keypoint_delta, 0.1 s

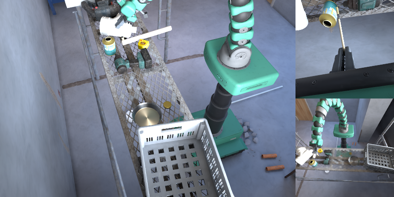R -169 794 1057, -63 78 -1, 28 22 -94, 4. Camera 1055, -1 81 59, 100 2 0

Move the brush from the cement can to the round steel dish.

R517500462504505486509507499
